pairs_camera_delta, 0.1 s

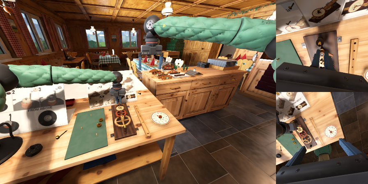R 74 -150 577, 0 89 45, 99 -5 9, 110. L -154 83 767, 0 89 45, 99 5 -9, 14. Base. Camera 496, 0 -89 -46

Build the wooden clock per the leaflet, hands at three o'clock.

R: position x=+0 y=+0 z=+0 rotation rx=+0.0 ry=+0.0 rz=-0.1 | L: position x=+0 y=+5 z=+3 grip=-14 | base forward=+0 left=+0 turn_left=+0.0
